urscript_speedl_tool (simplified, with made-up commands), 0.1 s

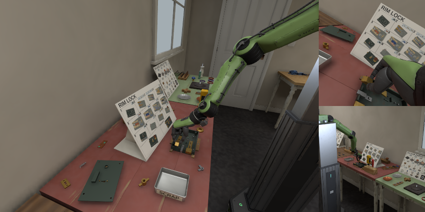R 110 492 590, -6 99 -9, -93 -3 37, 5, tips 15 33 124, 16 60 126, 7 45 63, -10 43 55. Base. Camera 550, 2 45 89, 100 -3 0

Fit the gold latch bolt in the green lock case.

speedl(in_tool([-0.002, 0.000, 0.028, 0.02, -0.03, 0.03]), a=5)
rq_move(255)
set_thumb([0.000, 0.000, 0.000])
set_index([0.000, 0.000, 0.000])
set_middle([0.000, 0.000, 0.000])
set_ring([0.000, 0.000, 0.000])
set_base([0.000, 0.000, 0.00])
